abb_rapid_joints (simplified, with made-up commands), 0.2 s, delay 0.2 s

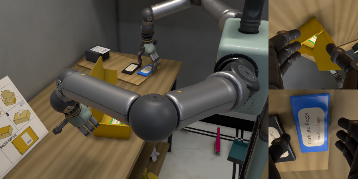R joints 114 52 -131 88 -69 16 -44, 549 -417 58, -2 0 -100, -97 23 2, 83, tips 0 -51 145, 23 50 146, 0 50 147, -23 50 146. L joints 120 65 -122 96 -57 37 -79, 557 304 172, 12 -57 -82, 85 -37 38, 45, tips 0 32 145, 23 -30 147, 0 -30 147, -23 -30 147. Torso joints 688. Base. Camera 109 959 799, 30 -79 -54, -94 -35 -2
T_ROB_R: MoveAbsJ [114.0,52.3,-131.3,87.8,-69.2,15.9,-43.9], v10, fine, tool0;
T_ROB_R: g_MoveTo 83.4;
T_ROB_R: Set_thumb [0.0,-51.4,145.0];
T_ROB_R: Set_index [23.0,49.8,146.5];
T_ROB_R: Set_middle [0.0,49.7,146.5];
T_ROB_R: Set_ring [-23.0,49.5,146.4];
T_ROB_L: MoveAbsJ [119.8,65.3,-121.8,96.1,-56.9,36.7,-79.5], v10, fine, tool0;
T_ROB_L: g_MoveTo 44.5;
T_ROB_L: Set_thumb [0.0,32.2,144.9];
T_ROB_L: Set_index [23.0,-30.2,146.7];
T_ROB_L: Set_middle [0.0,-30.0,147.0];
T_ROB_L: Set_ring [-23.0,-30.3,146.9];
Set_torso [687.7];
Set_base [0.0,0.0,0.0];

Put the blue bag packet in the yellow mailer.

T_ROB_R: MoveAbsJ [108.5,52.5,-128.0,86.1,-68.4,13.6,-44.9], v150, fine, tool0;
T_ROB_R: g_MoveTo 84.0;
T_ROB_R: Set_thumb [0.0,-51.8,145.0];
T_ROB_R: Set_index [23.0,50.1,146.5];
T_ROB_R: Set_middle [0.0,50.1,146.5];
T_ROB_R: Set_ring [-23.0,50.5,146.4];
T_ROB_L: MoveAbsJ [119.9,65.3,-121.8,96.2,-57.0,36.7,-79.5], v10, fine, tool0;
T_ROB_L: Set_thumb [0.0,32.3,144.8];
T_ROB_L: Set_index [23.0,-29.7,146.9];
T_ROB_L: Set_middle [0.0,-29.6,146.9];
T_ROB_L: Set_ring [-23.0,-30.4,146.9];
Set_base [0.0,-0.1,0.0];
